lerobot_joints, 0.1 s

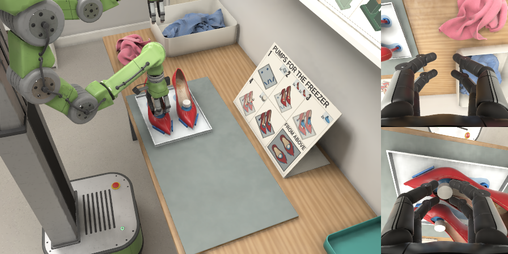R joints -30 -17 37 81 135 127 60, 384 -22 79, 0 0 -100, -25 97 0, 18, tips 18 -18 147, 18 17 147, -18 17 146, -18 -18 147. L joints 20 -16 78 57 106 163 -6, 463 336 260, 0 0 -100, 4 100 0, 29, tips 18 22 147, 18 -22 147, -18 -22 147, -18 22 146. Torso joints 825. Base. Camera 237 -1043 1041, 18 67 -72, 97 -26 0
{"right_j1.pos": -29.9, "right_j2.pos": -17.1, "right_j3.pos": 37.3, "right_j4.pos": 81.3, "right_j5.pos": 135.3, "right_j6.pos": 126.7, "right_j7.pos": 60.5, "right_grip.pos": 15, "right_thumb_x.pos": 18.4, "right_thumb_y.pos": -17.9, "right_thumb_z.pos": 146.7, "right_index_x.pos": 18.4, "right_index_y.pos": 16.5, "right_index_z.pos": 146.6, "right_middle_x.pos": -18.4, "right_middle_y.pos": 16.7, "right_middle_z.pos": 146.4, "right_ring_x.pos": -18.4, "right_ring_y.pos": -18.1, "right_ring_z.pos": 146.8, "left_j1.pos": 19.9, "left_j2.pos": -16.1, "left_j3.pos": 77.6, "left_j4.pos": 56.5, "left_j5.pos": 106.4, "left_j6.pos": 163.2, "left_j7.pos": -5.5, "left_grip.pos": 23, "left_thumb_x.pos": 18.1, "left_thumb_y.pos": 22.3, "left_thumb_z.pos": 146.7, "left_index_x.pos": 18.4, "left_index_y.pos": -22.4, "left_index_z.pos": 147.1, "left_middle_x.pos": -18.4, "left_middle_y.pos": -21.8, "left_middle_z.pos": 146.6, "left_ring_x.pos": -18.4, "left_ring_y.pos": 21.6, "left_ring_z.pos": 146.3, "t1.pos": 825.0, "forward.pos": 0.0, "left.pos": 0.0, "turn_left.pos": 0.0}

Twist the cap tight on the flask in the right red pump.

{"right_j1.pos": -29.9, "right_j2.pos": -17.9, "right_j3.pos": 39.4, "right_j4.pos": 82.0, "right_j5.pos": 133.4, "right_j6.pos": 129.7, "right_j7.pos": 58.6, "right_grip.pos": 14, "right_thumb_x.pos": 18.4, "right_thumb_y.pos": -16.7, "right_thumb_z.pos": 146.7, "right_index_x.pos": 18.4, "right_index_y.pos": 16.5, "right_index_z.pos": 146.5, "right_middle_x.pos": -18.4, "right_middle_y.pos": 17.0, "right_middle_z.pos": 146.3, "right_ring_x.pos": -18.4, "right_ring_y.pos": -17.5, "right_ring_z.pos": 146.8, "left_j1.pos": 19.9, "left_j2.pos": -16.1, "left_j3.pos": 77.6, "left_j4.pos": 56.5, "left_j5.pos": 106.4, "left_j6.pos": 163.2, "left_j7.pos": -5.5, "left_grip.pos": 23, "left_thumb_x.pos": 18.1, "left_thumb_y.pos": 22.9, "left_thumb_z.pos": 146.8, "left_index_x.pos": 18.4, "left_index_y.pos": -22.5, "left_index_z.pos": 147.1, "left_middle_x.pos": -18.4, "left_middle_y.pos": -22.1, "left_middle_z.pos": 146.7, "left_ring_x.pos": -18.4, "left_ring_y.pos": 22.0, "left_ring_z.pos": 146.2, "t1.pos": 825.0, "forward.pos": -0.1, "left.pos": -0.1, "turn_left.pos": 0.0}
